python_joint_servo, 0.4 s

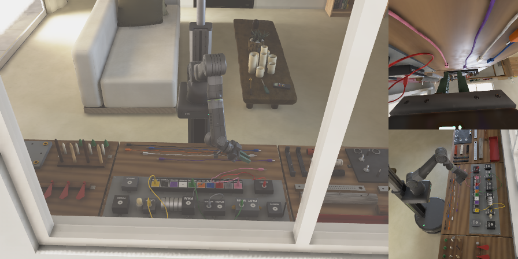R joints -11 63 83 77 56 42, 527 259 56, 1 82 -57, -100 1 0, 19. Torso joints 524. Base. Camera 1991 12 1422, -78 -2 -63, -3 100 0
arm.servo_j([-0.193, 1.095, 1.445, 1.345, 0.969, 0.737])
arm.gripper.move(0.019)
torso.move(0.524)
base.move(0.000, 0.000, 0.000)

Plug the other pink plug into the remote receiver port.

arm.servo_j([-0.277, 1.149, 1.362, 1.405, 0.910, 0.792])
